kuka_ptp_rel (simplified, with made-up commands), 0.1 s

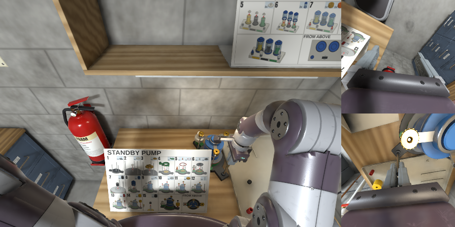R joints 13 3 30 112 0 35 77, 361 -260 161, 1 0 -100, 100 -2 1, 9. L joints 69 -13 28 133 0 33 -52, 136 387 178, 0 -1 -100, -30 95 -1, 94. Torso joints 770. Base. Camera 23 1 770, 72 1 -69, 1 -100 0

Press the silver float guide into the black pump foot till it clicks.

R: PTP_REL {A1 0.07, A2 0.36, A3 0.17, A4 -0.19, A5 0.01, A6 -0.34, A7 -0.09}
R: GRIP(0.4)
